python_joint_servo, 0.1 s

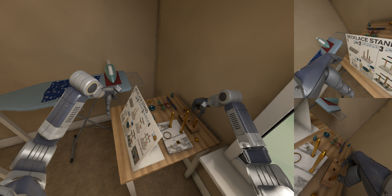R joints 39 55 -46 72 49 -76 -15, 627 -264 919, 0 0 -100, 92 40 0, 15, tips 15 25 124, 15 68 125, 7 43 74, -10 40 66, -22 40 60. L joints 43 63 -52 100 42 -98 30, 545 227 1024, 0 0 -100, -100 0 0, 96, tips 15 12 123, 21 -106 124, 4 -106 125, -13 -107 122, -28 -104 102. Torso joints 563. Base. Head 4 39. Camera 120 6 1435, 77 6 -64, 7 -100 0
right.servo_j([0.687, 0.967, -0.795, 1.252, 0.861, -1.320, -0.269])
right.gripper.move(0.015)
right.move_thumb(0.015, 0.025, 0.124)
right.move_index(0.015, 0.068, 0.125)
right.move_middle(0.007, 0.043, 0.074)
right.move_ring(-0.010, 0.040, 0.066)
right.move_little(-0.022, 0.040, 0.060)
left.servo_j([0.750, 1.108, -0.908, 1.754, 0.729, -1.703, 0.522])
left.gripper.move(0.096)
left.move_thumb(0.015, 0.012, 0.123)
left.move_index(0.021, -0.106, 0.124)
left.move_middle(0.004, -0.106, 0.125)
left.move_ring(-0.013, -0.107, 0.122)
left.move_little(-0.028, -0.104, 0.102)
torso.move(0.563)
base.move(0.000, 0.000, 0.000)
head.move(0.075, 0.685)

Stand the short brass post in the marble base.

right.servo_j([0.710, 0.929, -0.793, 1.194, 0.868, -1.269, -0.358])
right.gripper.move(0.016)
right.move_ring(-0.010, 0.040, 0.065)
